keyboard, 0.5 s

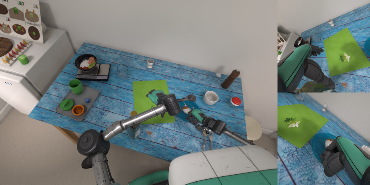R 344 902 395, -27 96 9, -20 -15 97, 0, tips 21 44 80, 17 48 125, 6 44 74, -10 40 66, -22 38 60. L 122 680 373, 0 100 0, 27 0 -96, 96, tips 15 12 123, 21 -106 124, 4 -106 125, -13 -107 122, -28 -104 102. Base. Camera 923, 3 84 55, 100 -3 0

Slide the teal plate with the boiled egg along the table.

R> a2 r14 s16 k1 q1 index 1 0 -1
